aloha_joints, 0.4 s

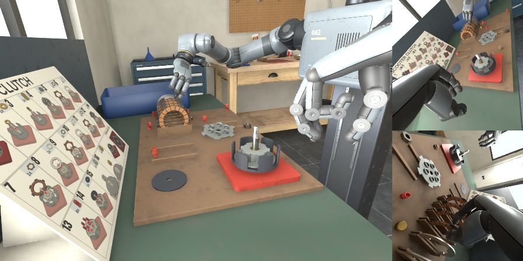R joints 31 65 -22 115 77 -60 -46, 614 -223 119, 49 -10 -87, 20 98 0, 3, tips 24 29 125, 25 63 125, 6 35 76, -12 33 68. L joints 36 77 -13 97 105 -81 -34, 571 355 185, 0 1 -100, -53 85 1, 26, tips 16 -26 124, 25 -68 125, 6 -68 125, -13 -40 66. Torso joints 579. Base. Camera 849 541 310, -35 -86 -38, -92 40 -6
[0.627, 1.342, -0.235, 1.685, 1.835, -1.422, -0.600, 0.27, 0.016, -0.026, 0.124, 0.025, -0.068, 0.125, 0.006, -0.068, 0.125, -0.013, -0.040, 0.066, 0.536, 1.128, -0.391, 2.004, 1.340, -1.043, -0.803, 0.03, 0.024, 0.029, 0.125, 0.025, 0.063, 0.125, 0.006, 0.035, 0.076, -0.012, 0.033, 0.068, 0.579, 0.000, 0.000, 0.000]

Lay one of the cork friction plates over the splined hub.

[0.627, 1.342, -0.235, 1.685, 1.836, -1.422, -0.601, 0.27, 0.017, -0.026, 0.123, 0.025, -0.068, 0.125, 0.006, -0.068, 0.125, -0.013, -0.041, 0.066, 0.536, 1.128, -0.391, 2.005, 1.339, -1.042, -0.802, 0.00, 0.024, 0.041, 0.122, 0.024, 0.053, 0.123, 0.006, 0.035, 0.076, -0.013, 0.033, 0.068, 0.579, 0.000, 0.000, 0.000]
